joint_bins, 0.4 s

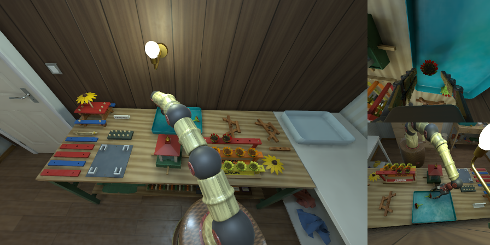R joints -5 61 13 44 -24 80 -63, 775 -52 89, -24 -42 -87, 95 -28 -13, 70. Torso joints 236. Base. Camera 56 164 926, 62 -24 -75, -35 -94 0

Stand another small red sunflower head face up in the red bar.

125 127 131 130 120 124 144 128 128 128 128 128
